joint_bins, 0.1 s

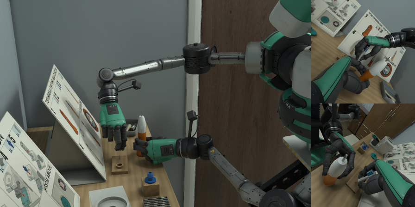R joints 94 31 -94 52 128 -81 -90, 592 -158 62, 1 0 -100, -26 97 0, 4, tips 15 35 124, 24 55 126, 6 54 125, -10 43 55, -22 41 51. L joints 38 5 -70 91 -43 -52 156, 517 -201 53, 50 -84 -21, -86 -52 0, 21, tips 16 -27 124, 23 -63 125, 10 -63 125, -10 -40 62, -21 -39 56. Torso joints 222. Base. Camera 536 848 562, -6 -94 -34, -100 6 -1

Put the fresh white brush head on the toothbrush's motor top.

131 126 129 125 128 121 125 0 128 128 128 128 128 128 128 128 128 128 128 128 128 128 128 128 128 128 128 128 128 128 15 128 128 128 128 128 128 128 128 128 128 128 127 128 128 128 128 128 128 128
